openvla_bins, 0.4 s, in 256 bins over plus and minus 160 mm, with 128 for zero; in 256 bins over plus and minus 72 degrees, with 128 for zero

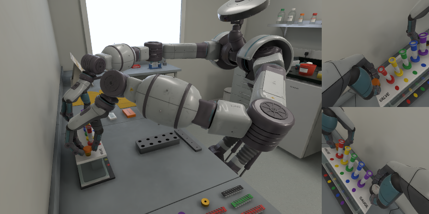R -369 48 870, -1 92 39, -66 29 -69, 32, tips 21 32 153, 34 85 155, 9 84 155. L -253 140 666, -1 92 39, 95 -12 30, 20, tips 22 -38 153, 34 -78 155, 8 -79 154. Base. Camera 544, 1 -92 -40

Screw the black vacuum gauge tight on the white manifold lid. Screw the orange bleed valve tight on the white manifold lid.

128 129 127 128 181 151 37 128 128 128 128 128 128 128 128 128 128 129 128 128 181 151 13 128 128 128 128 128 128 128 128 128 128 128 128
